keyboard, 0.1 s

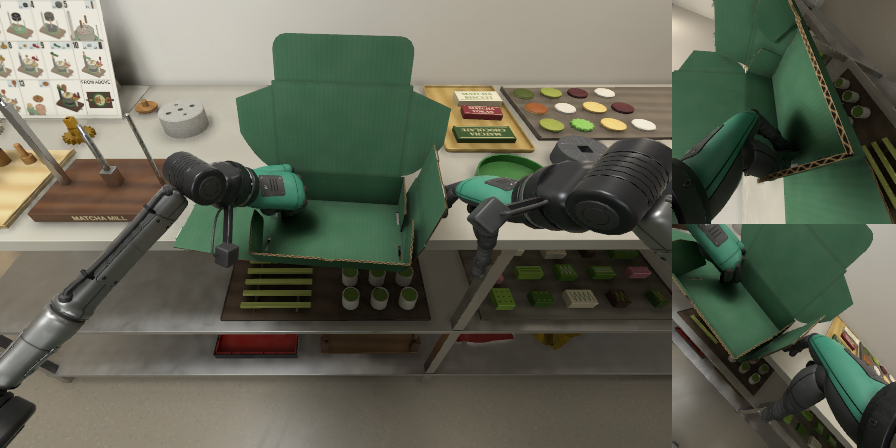R 179 365 300, -3 100 3, -30 -4 95, 95, tips 15 -8 124, 24 102 126, 6 102 125, -10 40 67, -21 39 60. L -94 434 427, -10 85 51, -97 2 -24, 0, tips 7 -32 124, 20 -44 123, 7 -45 121, -10 -44 55, -22 -41 51. Base. Head 0 41. Camera 1304, 0 74 67, 100 0 0

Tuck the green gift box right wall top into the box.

R> a7 f2 i2 e6
